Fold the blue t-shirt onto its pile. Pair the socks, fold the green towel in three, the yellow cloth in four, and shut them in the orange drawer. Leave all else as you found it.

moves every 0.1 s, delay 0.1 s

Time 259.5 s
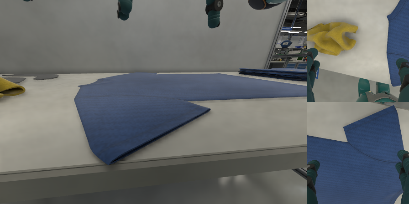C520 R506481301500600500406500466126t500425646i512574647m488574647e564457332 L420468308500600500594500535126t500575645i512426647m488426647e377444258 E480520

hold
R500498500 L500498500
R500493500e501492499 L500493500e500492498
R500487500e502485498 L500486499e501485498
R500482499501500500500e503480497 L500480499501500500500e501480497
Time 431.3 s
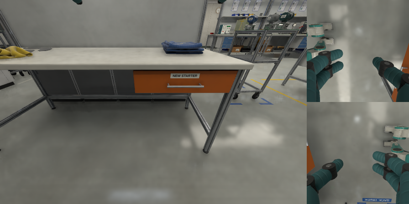C532 R528484309499600506502506400049t500466646i512533646m488533647e600428288 L463484308500600505499495600050t500534646i512467647m488467647e391443291 E500532

R507526518511500500500t500501500m500499500
R509530521513500500500i500499500
R508529522513500500500i500500501
R508528522513500500500t500504499i500497500m500497499
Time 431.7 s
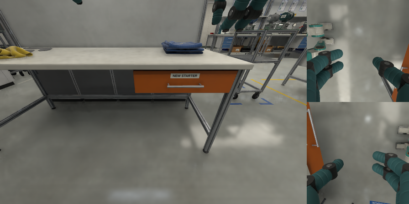C532 R531495316499598521501521402048t500467646i512532646m488532647e603432288 L463484308500600505499495600050t500534646i512467647m488467647e391443291 E500532

R507528521513499500500t500501500i500499500m500499500
R507528522513500500500t500504499i500497499m500497499e505512501
R507527522513500500500t500501500i500499500m500500501
R506527522513500500500t500500501m500499500
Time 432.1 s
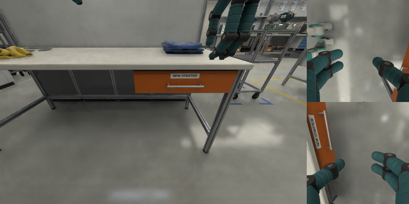C532 R534507327499592539501539408043t500470645i512530646m488530646e605439289 L463484308500600505499495600050t500534646i512467647m488467647e391444291 E500532

R505527522513500500500t500500501
R505527523514500500500i500499500m500499500
R505527523514499500500t500501499
R505526524513499500500m500499500
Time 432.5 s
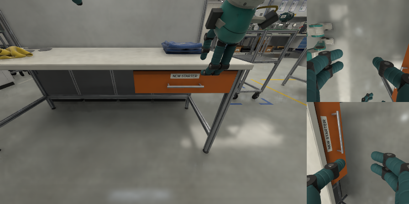C532 R536519337499583556501556417042t500470646i512530646m488530646e606447291 L463485308500600505499495600050t500534646i512467647m488467647e391443291 E500532

R505525524513500500500t500501500m500500501
R504525524513500500500t500504500i500498500m500498500
R503525524513500500500t500499500i500500501m500499500
R503524525511500500500t500499500i500499500
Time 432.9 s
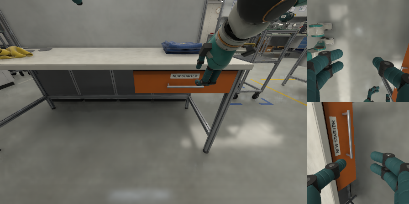C532 R538530349499570571501571430039t500472645i512529646m488529647e605458293 L463485308500600505499495600050t500534646i512467647m488467647e391443291 E500532

R503523525509500500500
R502523525509500500500
R502523525508500500500
R503522526508499500500e491519504
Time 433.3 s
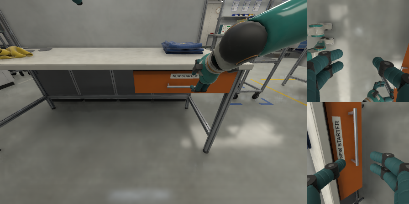C532 R539542361499559581501581441040t500471645i512528647m488528647e601471295 L463485308500600505499495600050t500534646i512467647m488467647e391443291 E500532

R503521526508499501500
R501522526508500501500
R501521527508500500500
R501521527508500500500
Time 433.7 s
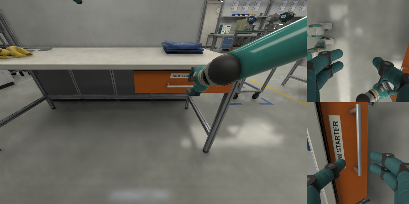C532 R540550372499550587500587450040t500471645i512528647m488528647e598478296 L463484308500600505499495600050t500534646i512467647m488467647e391443291 E500532

R501519525507500500500
R500511515504500500500
R500503505502500500500
hold
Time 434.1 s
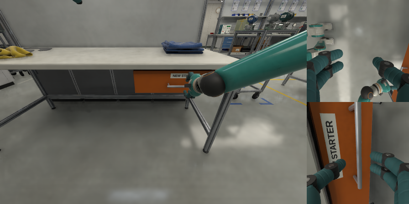C532 R540556381499542591501591458040t500471645i512528647m488528647e592487297 L463484308500600505499495600050t500534646i512467647m488467647e391443291 E500532

hold
R500502505t500501500i500499500m500499500
R500504510
R499506511t500504499i500497499m500497499
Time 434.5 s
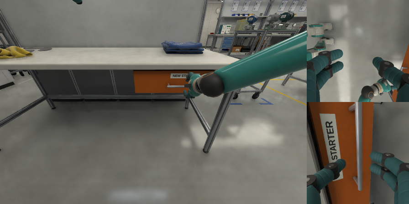C532 R540557382499542591501591458039t500471645i512528647m488528647e591487297 L463484308500600505499495600050t500534646i512467647m488467647e391443291 E500532

R499506510t500500501i500499500m500499500
R500506510t500503500i500498500m500497500
R500506511t500500501i500501500m500500501
R500506511i500499500
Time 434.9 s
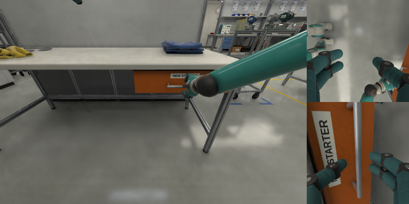C532 R540559387499542591500591458035t500473646i512526646m488526647e588490298 L463484308500600505499495600050t500534646i512467647m488467647e391443291 E500532

R500505510t500499500
R500503506m500500499
hold
hold
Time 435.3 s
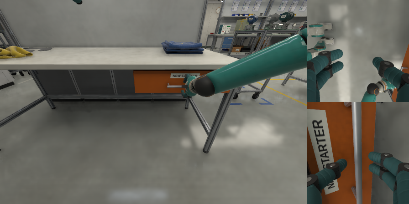C532 R540561390499542591500591458036t500473646i512526646m488526646e585491298 L463484308500600505499495600050t500534646i512467647m488467647e391443291 E500532

hold
Rt500505500i500496501m500496501
hold
Rt500505500i500495500m500495500
Rt500505500i500495500m500494500
Rt500507498i500494498m500494498
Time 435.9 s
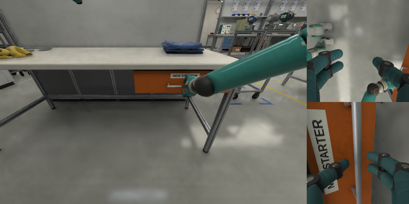C532 R540561390499542591500591458027t500477646i512522647m488522647e585491298 L463484308500600505499495600050t500534646i512467647m488467647e391443291 E500532

Rt500502500i500498500m500497500
Rt500504500i500495500m500495500
Rt500503501
Rt500501500i500499500m500499500
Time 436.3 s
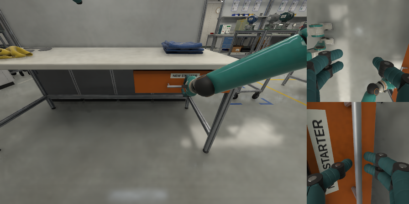C532 R540561390499542591500591458017t500482645i512517647m488517646e585491298 L463484308500600505499495600050t500534646i512467647m488467647e391443291 E500532

Rt500508497i500494498m500494498
Rt500501500i500498500m500498500
Rt500505499i500496499m500496499
Rt500514494i500489496m500489496
Rt500525486i500480491m500481491
Rt500527483i500478489m500479489
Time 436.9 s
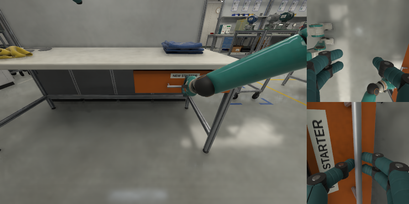C532 R540561390499542591500591458006t500489644i512512646m488512646e585491298 L463484308500600505499495600050t500534646i512467647m488467647e391443291 E500532

Rt500527483i500477488m500478489
Rt500526484i500478489
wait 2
R500499498
R500499495
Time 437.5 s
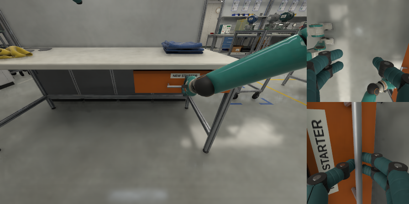C532 R540561390499542591500591458003t500490643i512510645m488510645e585491298 L463484308500600505499495600050t500534646i512467647m488467647e391443291 E500532

R500499493
R500499493
R500499494500499500500
R500499494
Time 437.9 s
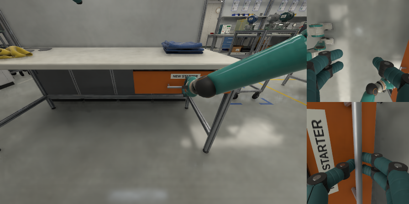C532 R540561388498542591501591458003t500490643i512510645m488510645e586491297 L463484308500600505499495600050t500534646i512467647m488467647e391443291 E500532

R500500493
R500500493
R500499493e502497500
R500499492
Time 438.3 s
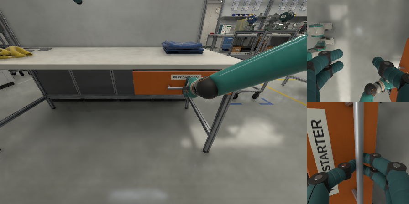C532 R540562386498542591501591458000t500501638i512502642m488503642e587491297 L463484308500600505499495600050t500534646i512467647m488467647e391443291 E500532

R500499492t500515491i500486493m500486493
R500501494
R500500495t500489507i500506504m500507504
Rt500500501i500498500m500498500
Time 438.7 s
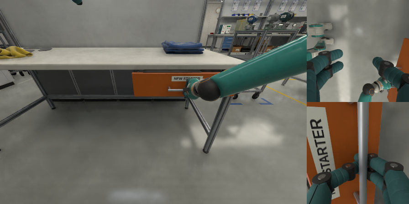C532 R540561383498542591501591458000t500500640i512504644m488504644e589491297 L463484308500600505499495600050t500534646i512467647m488467647e391443291 E500532

Rt500493504i500503502m500503502
Rt500505497i500493497m500493497
Rt500515490i500485492m500485492
R500500496t500520486i500481489m500481489
R500499488i500481490m500482490
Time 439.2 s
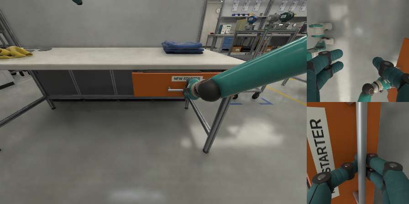C532 R540562383498542591501591458000t500500640i512502644m488502644e589491296 L463484308500600505499495600050t500534646i512467647m488467647e391443291 E500532

R500499482t500518488i500482490
R500500480t500518488
R500500480
R500500480
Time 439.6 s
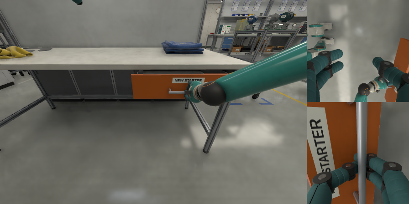C532 R540562376498542591501591458000t500501640i512502644m488502643e592491295 L463484308500600505499495600050t500534646i512467647m488467647e391443291 E500532

R500500481
R500500481t500518488
R500500480
R500500480
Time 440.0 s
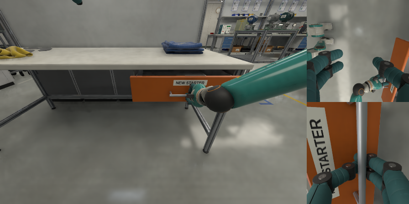C532 R540561368498542591501591458000t500501640i512502644m488502643e595491293 L463484308500600505499495600050t500534646i512467647m488467647e391443291 E500532

R500500480
R500500481
R500500481
R500500481
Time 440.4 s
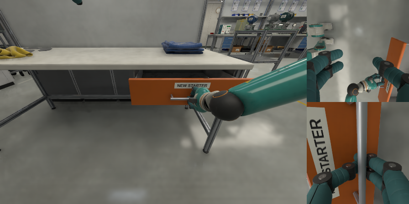C532 R540561360498542591501591458000t500501640i512502644m488502643e598492291 L463484308500600505499495600050t500534646i512467647m488467647e391443291 E500532

R500500480
R500500480
R501500481500501500500
R501500481
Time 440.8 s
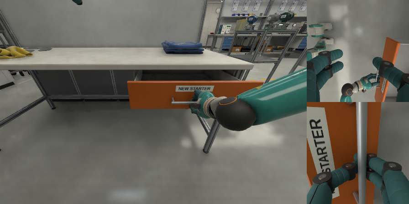C532 R541561352499542591501591458000t500501640i512502644m488502643e600493289 L463484308500600505499495600050t500534646i512467647m488467647e391443291 E500532

R500500481m500483491
R500501480
R500500480
R501500481m500483490
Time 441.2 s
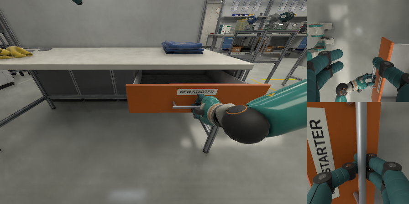C532 R541561344499542591501591458000t500501640i512502644m488502644e602495287 L463484308500600505499495600050t500534646i512467647m488467647e391443291 E500532

R501501481
R500500481
R500500485
R500501492
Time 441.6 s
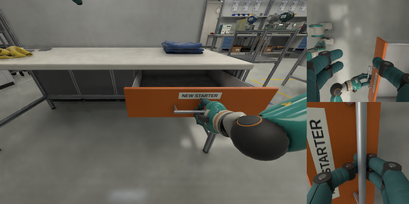C532 R541561337499542591501591458000t500501640i512501644m488502644e604496285 L463484308500600505499495600050t500534646i512467647m488467647e391443291 E500532

hold
R500500499
hold
R501500498
R501500496
R500500494
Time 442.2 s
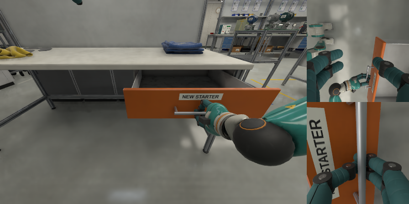C532 R541561336499542591501591458000t500501640i512501644m488501644e604497284 L463484308500600505499495600050t500534646i512467647m488467647e391443291 E500532

R500500493
R500500492
R501500492
R501500493
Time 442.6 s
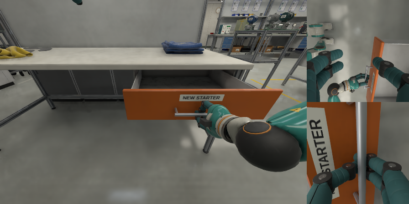C532 R541561333499542591501591458000t500501640i512501644m488501644e604498283 L463484308500600505499495600050t500534646i512467647m488467647e391443291 E500532

R501500494
R500500493
R500500493
R501500493
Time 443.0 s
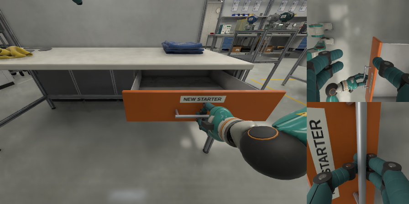C532 R541561331499542591501591458000t500501640i512501644m488501644e605498282 L463484308500600505499495600050t500534646i512467647m488467647e391443291 E500532

R501500493499500501500
R501500493
R501500493500500500500
R501500493
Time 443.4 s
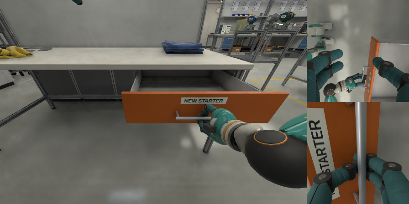C532 R541561328499543590500590457000t500501640i512501644m488501644e605499282 L463484308500600505499495600050t500534646i512467647m488467647e391443291 E500532

R500500493
R500500493
R501500493
R501500493
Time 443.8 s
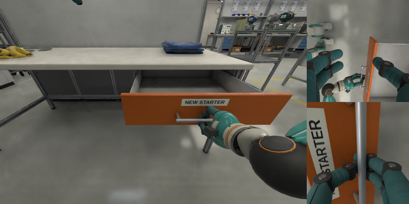C532 R541561326499543590500590457000t500501640i512501644m488501644e606500281 L463484308500600505499495600050t500534646i512467647m488467647e391443291 E500532

R501500493
R500500493499500500500
R500500493e500499501
R501500493e500499501
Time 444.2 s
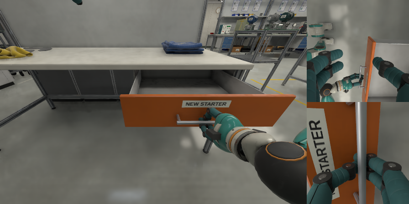C532 R541561323499543590500590457000t500501640i512501644m488501644e606500280 L463484308500600505499495600050t500534646i512467647m488467647e391443291 E500532

R501500493
R501500494
R500500493
R500500493
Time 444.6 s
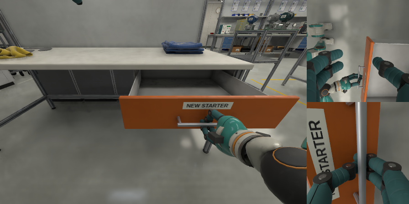C532 R541561321499543590500590457000t500501640i512501644m488501644e606500280 L463484308500600505499495600050t500534646i512467647m488467647e391443291 E500532

R501500493
R501500493i500483490
R501500493
R500500493
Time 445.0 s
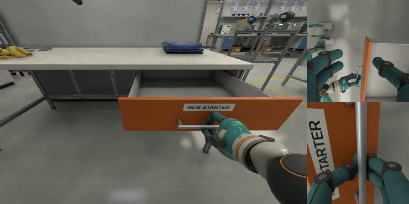C532 R541561318499543590500590457000t500501640i512501644m488501644e606501279 L463484308500600505499495600050t500534646i512467647m488467647e391443291 E500532

R500500493
R501500493
R501500493499500500500
R501500493
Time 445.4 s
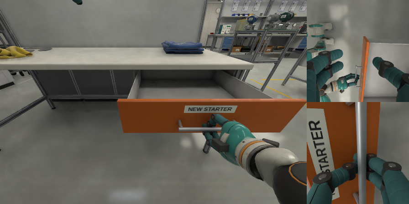C532 R541561316499544590500590456000t500501640i512501644m488501644e606502278 L463484308500600505499495600050t500534646i512467647m488467647e391443291 E500532

R501500493
R500500493
R500500493
R501500493
